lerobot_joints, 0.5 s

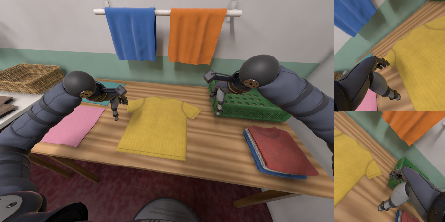R joints 80 42 -59 120 60 -100 62, 511 -142 190, 0 0 -100, 100 7 0, 92, tips 15 -6 125, 21 100 126, 4 103 125, -12 102 122, -28 101 104. L joints 47 60 -28 131 56 -99 50, 469 273 142, -1 0 -100, -100 -4 1, 92, tips 15 6 125, 21 -100 126, 4 -103 125, -12 -102 122, -28 -101 104. Torso joints 569. Base. Head 8 45. Camera 131 11 504, 70 10 -71, 14 -99 0
{"right_j1.pos": 79.9, "right_j2.pos": 42.3, "right_j3.pos": -59.2, "right_j4.pos": 119.9, "right_j5.pos": 59.8, "right_j6.pos": -99.6, "right_j7.pos": 61.9, "right_grip.pos": 96, "right_thumb_x.pos": 15.1, "right_thumb_y.pos": -6.1, "right_thumb_z.pos": 124.5, "right_index_x.pos": 21.0, "right_index_y.pos": 99.5, "right_index_z.pos": 125.5, "right_middle_x.pos": 4.0, "right_middle_y.pos": 102.7, "right_middle_z.pos": 125.3, "right_ring_x.pos": -12.5, "right_ring_y.pos": 102.1, "right_ring_z.pos": 121.7, "right_little_x.pos": -28.1, "right_little_y.pos": 101.2, "right_little_z.pos": 104.1, "left_j1.pos": 47.1, "left_j2.pos": 59.6, "left_j3.pos": -28.4, "left_j4.pos": 130.5, "left_j5.pos": 56.3, "left_j6.pos": -99.0, "left_j7.pos": 50.2, "left_grip.pos": 96, "left_thumb_x.pos": 15.3, "left_thumb_y.pos": 6.1, "left_thumb_z.pos": 124.5, "left_index_x.pos": 21.0, "left_index_y.pos": -99.6, "left_index_z.pos": 125.5, "left_middle_x.pos": 4.1, "left_middle_y.pos": -102.6, "left_middle_z.pos": 125.2, "left_ring_x.pos": -12.4, "left_ring_y.pos": -101.8, "left_ring_z.pos": 121.6, "left_little_x.pos": -28.1, "left_little_y.pos": -101.2, "left_little_z.pos": 104.0, "t1.pos": 569.4, "forward.pos": 0.0, "left.pos": 0.0, "turn_left.pos": 0.0, "pan.pos": 7.9, "tilt.pos": 44.9}

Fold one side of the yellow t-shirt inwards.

{"right_j1.pos": 78.9, "right_j2.pos": 30.7, "right_j3.pos": -64.3, "right_j4.pos": 125.0, "right_j5.pos": 56.0, "right_j6.pos": -102.6, "right_j7.pos": 70.2, "right_grip.pos": 70, "right_thumb_x.pos": 15.2, "right_thumb_y.pos": 7.8, "right_thumb_z.pos": 125.1, "right_index_x.pos": 21.0, "right_index_y.pos": 90.3, "right_index_z.pos": 126.0, "right_middle_x.pos": 4.0, "right_middle_y.pos": 93.2, "right_middle_z.pos": 125.2, "right_ring_x.pos": -12.4, "right_ring_y.pos": 92.5, "right_ring_z.pos": 121.6, "right_little_x.pos": -27.6, "right_little_y.pos": 94.7, "right_little_z.pos": 107.0, "left_j1.pos": 47.0, "left_j2.pos": 58.1, "left_j3.pos": -30.0, "left_j4.pos": 118.9, "left_j5.pos": 51.7, "left_j6.pos": -93.3, "left_j7.pos": 44.2, "left_grip.pos": 84, "left_thumb_x.pos": 15.3, "left_thumb_y.pos": 0.7, "left_thumb_z.pos": 124.4, "left_index_x.pos": 21.0, "left_index_y.pos": -94.9, "left_index_z.pos": 125.6, "left_middle_x.pos": 4.1, "left_middle_y.pos": -95.9, "left_middle_z.pos": 125.2, "left_ring_x.pos": -12.3, "left_ring_y.pos": -92.0, "left_ring_z.pos": 121.6, "left_little_x.pos": -28.1, "left_little_y.pos": -96.6, "left_little_z.pos": 106.3, "t1.pos": 570.6, "forward.pos": 0.2, "left.pos": 0.0, "turn_left.pos": 0.0, "pan.pos": 7.9, "tilt.pos": 44.9}
